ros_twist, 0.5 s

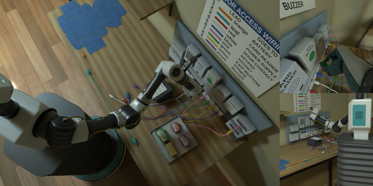R 537 -591 196, 48 -29 -83, -52 -86 0, 1, tips 17 35 124, 17 57 126, 6 45 62, -10 43 56, -22 42 51. Base. Camera 44 -552 1216, 30 21 -93, 47 -88 -5

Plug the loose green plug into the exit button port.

twist: {linear: {x: 0.013, y: -0.008, z: -0.005}, angular: {x: 0.02, y: 0.06, z: -0.11}}
gripper: {position: 0.000}
thumb: {thumb_x: 0.000, thumb_y: 0.000, thumb_z: 0.000}
index: {index_x: 0.000, index_y: 0.000, index_z: 0.000}
middle: {middle_x: 0.000, middle_y: 0.000, middle_z: 0.000}
ring: {ring_x: 0.000, ring_y: 0.000, ring_z: 0.000}
little: {little_x: 0.000, little_y: 0.000, little_z: 0.000}
cmd_vel: {linear: {x: 0.000, y: 0.000}, angular: {z: 0.000}}
